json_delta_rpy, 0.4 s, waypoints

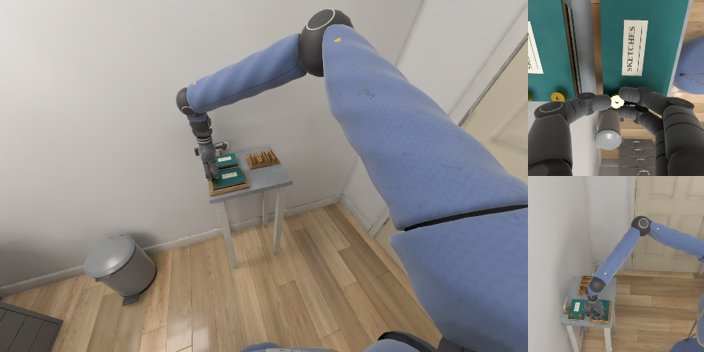R 811 143 45, 1 0 -100, -99 -15 -1, 8, tips 0 -18 159, 15 13 160, -15 13 160. Base. Camera 142 -12 588, 75 -10 -65, -13 -99 0

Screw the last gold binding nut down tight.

{"arm": {"position": {"x": -1.1, "y": -2.3, "z": -0.7}, "rotation": {"roll": 0.0, "pitch": 0.6, "yaw": -47.5}, "grip": 0.00, "thumb": {"thumb_x": 0.0, "thumb_y": 5.5, "thumb_z": -3.1}, "index": {"index_x": 0.0, "index_y": -3.3, "index_z": -1.8}, "middle": {"middle_x": 0.0, "middle_y": -3.6, "middle_z": -1.9}}, "base": {"forward": -0.1, "left": 0.1, "turn_left": 0.0}}
